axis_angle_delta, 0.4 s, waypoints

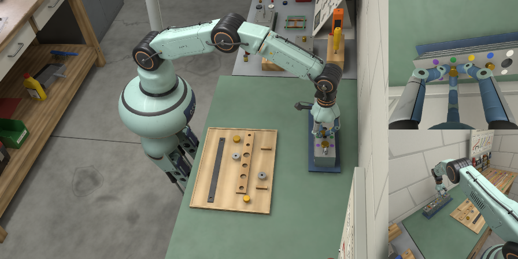R 645 -173 100, -1 -1 -100, 57 82 -1, 14, tips 0 -15 146, 14 7 146, -12 7 146. Base. Camera 614 -1221 1270, -27 63 -72, 96 23 -16

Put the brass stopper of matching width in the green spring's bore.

position: 0.8 0.2 -0.3; rotation: 0.00 0.00 -1.00 0.5; gripper: 0.0; thumb: 0.0 1.1 -0.5; index: -1.5 -0.8 -0.9; middle: 1.5 -0.8 -0.9
base: 0.0 0.0 0.0
